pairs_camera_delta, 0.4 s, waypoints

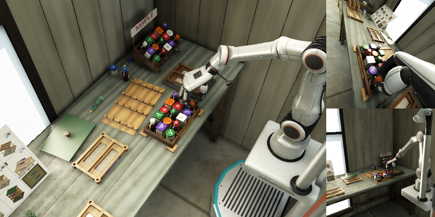R 145 -33 1548, -1 63 78, -98 14 -13, 16, tips 21 48 176, 34 86 178, 8 85 178, -14 61 80, -31 59 72. Base. Camera 1288, -1 -62 -78

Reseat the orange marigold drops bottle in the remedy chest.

position x=-1 y=-3 z=-4 grip=+2 thumb thumb_x=+0 thumb_y=-1 thumb_z=+0 index index_x=+0 index_y=+0 index_z=+0 middle middle_x=+0 middle_y=+2 middle_z=+0 ring ring_x=+0 ring_y=+0 ring_z=+0 little little_x=+1 little_y=+0 little_z=+0 | base forward=+0 left=+0 turn_left=+0.0
